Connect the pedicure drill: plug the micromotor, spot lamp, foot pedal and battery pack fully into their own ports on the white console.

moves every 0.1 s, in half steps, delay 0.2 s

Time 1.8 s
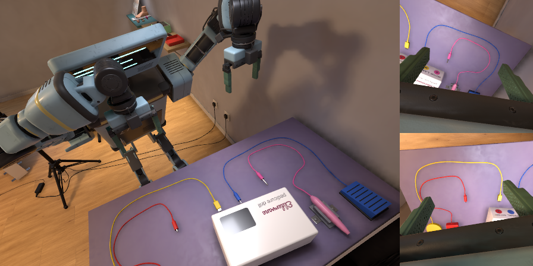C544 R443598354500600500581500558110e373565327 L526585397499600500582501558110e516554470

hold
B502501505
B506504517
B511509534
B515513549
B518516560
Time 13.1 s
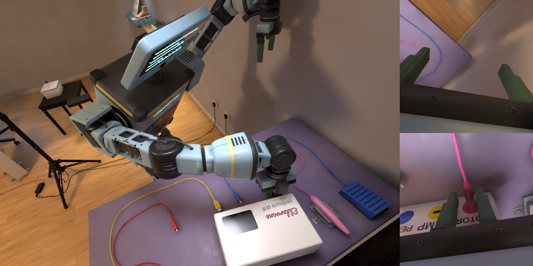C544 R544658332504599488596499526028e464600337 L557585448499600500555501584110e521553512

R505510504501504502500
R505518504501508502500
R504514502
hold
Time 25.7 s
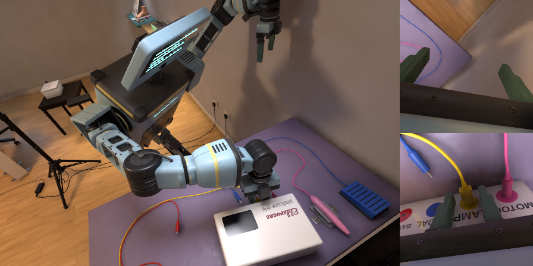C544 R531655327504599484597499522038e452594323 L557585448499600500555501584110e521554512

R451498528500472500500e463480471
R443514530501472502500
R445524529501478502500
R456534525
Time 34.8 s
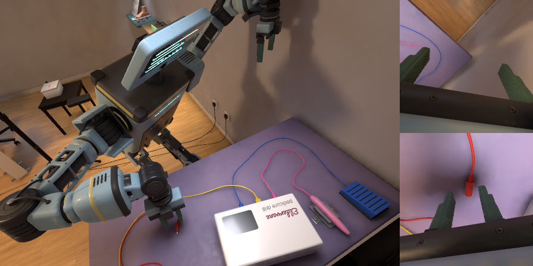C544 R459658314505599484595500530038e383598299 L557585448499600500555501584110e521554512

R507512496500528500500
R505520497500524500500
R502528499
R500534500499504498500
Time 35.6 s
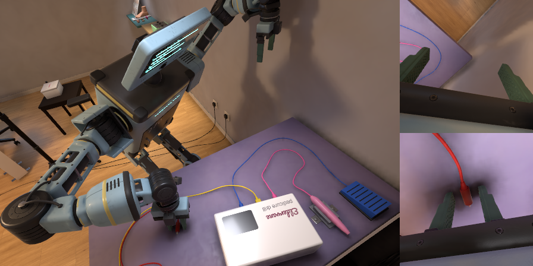C544 R460665313501598483600500504038e387600298 L557585448499600500555501584110e521554512

R500500500500500500462
hold
hold
hold
R500496500
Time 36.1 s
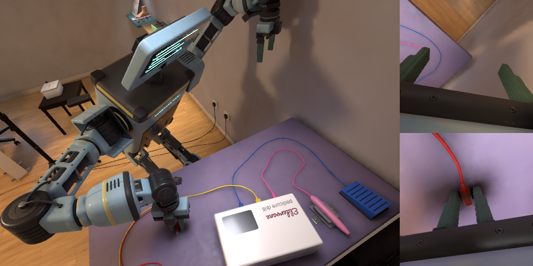C544 R460665313501598483600500504013e387600298 L557585448499600500555501584110e521554512

R506474501e507480503
R516450507e514470503
R541446517500496500500e542470503
R563458527501492502500
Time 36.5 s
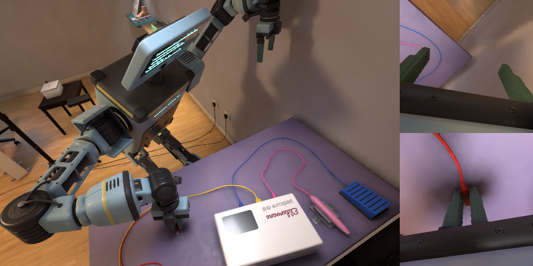C544 R461661313501598483600500504012e388596299 L557585448499600500555501584110e521554512

R581478537500490500500
R593494544500488500500
R598500548500486500500
R598500545499486498500e604486527
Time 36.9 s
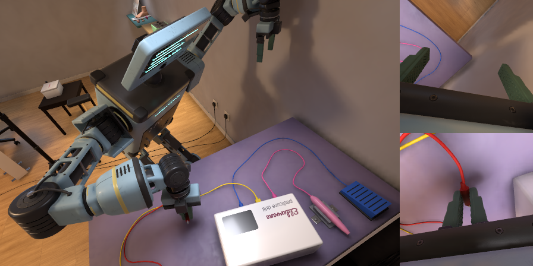C544 R473654318502598483600500509012e400592299 L557585448499600500555501584110e521554512

R592504535499488498500
R580508523501490497500
R550516497502494499500
R522518475
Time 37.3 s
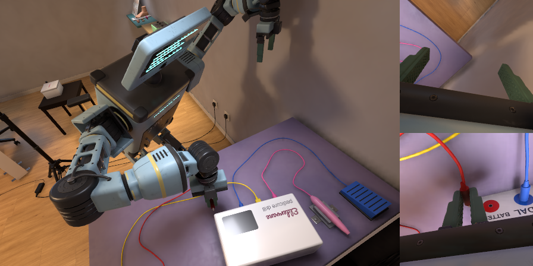C544 R496655328503598483598500519012e426590306 L557585448499600500555501584110e521554512

R506514475
R501504490499500498500
hold
hold
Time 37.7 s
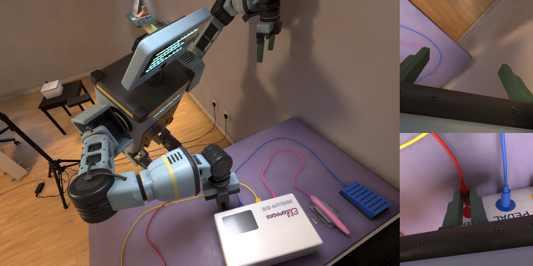C544 R501658325504599483598500521012e427592306 L557585448499600500555501584110e521554512

R500502493500498500500
R500502486
R502502485
R503500486
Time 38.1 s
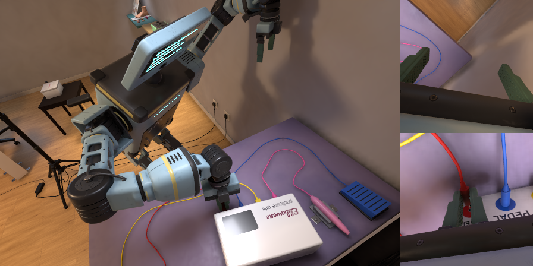C544 R501658324504598483598500522012e427592306 L557585448499600500555501584110e521554512

R505500485
R505500481
R505500481
R505500481
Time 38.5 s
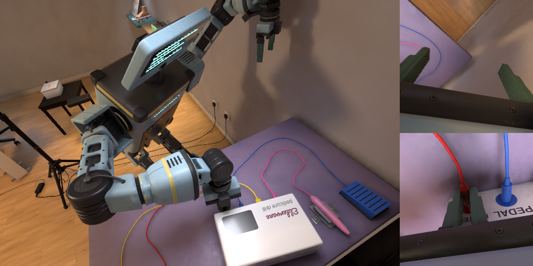C544 R501658322504599484598500522012e426593306 L557585448499600500555501584110e521554512

hold
R505500485
hold
hold
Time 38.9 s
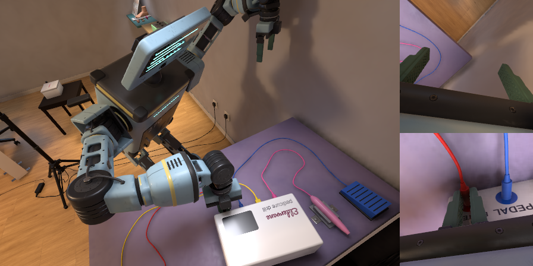C544 R502658320504599484598500522012e426593305 L557585448499600500555501584110e521554512

R502500492497498499500
R503500489
hold
R503500489
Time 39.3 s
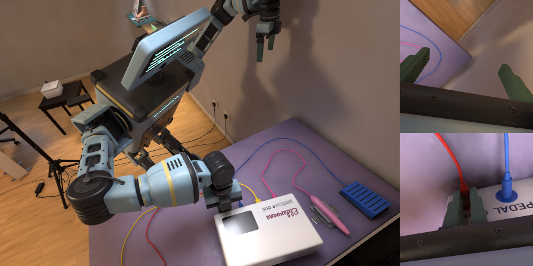C544 R502658319504599484597500523012e426593305 L557585448499600500555501584110e521554512

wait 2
R501500494
R500500500
R498500501
hold
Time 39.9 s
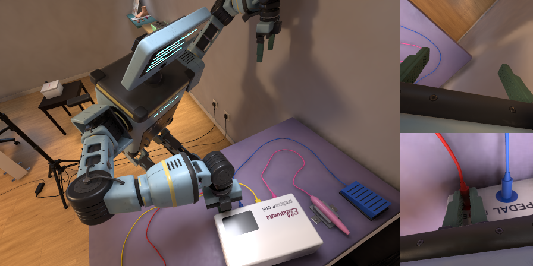C544 R502658319504599483597500523012e426593305 L557585448499600500555501584110e521554512

hold
R498500501500500500526
hold
hold
hold
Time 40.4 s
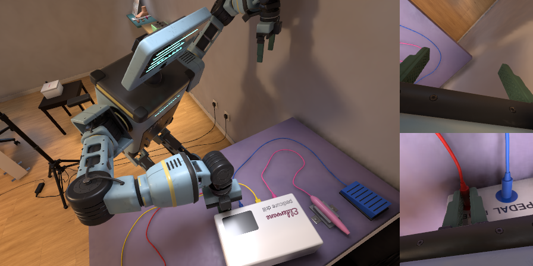C544 R502658319504598483597500523017e426593305 L557585448499600500555501584110e521554512

hold
hold
R501486502
R500464507
R498444520
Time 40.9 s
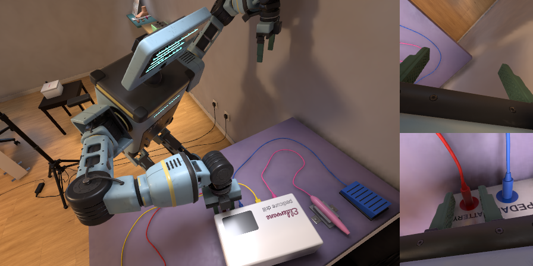C544 R501658320504598483597500523038e426593305 L557585448499600500555501584110e521554512

R493436537e502462511
R489432551e501456513
R487434560
R488444557
